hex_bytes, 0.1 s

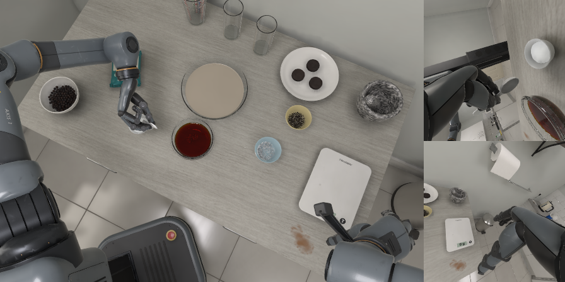R 275 647 -17, 0 100 0, 95 0 32, 96, tips 17 -13 122, 29 106 123, 6 107 125, -18 107 121. L -196 906 278, 68 46 -57, 68 -10 73, 0, tips 17 -40 123, 24 -56 124, 6 -54 123, -14 -43 57. Camera 1053, -1 97 24, 100 1 0

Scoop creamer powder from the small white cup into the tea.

80080080080080080000080080080080080080080080080080080080084C78B7A08807CC8A0FFF800800800800800800800800800800800800
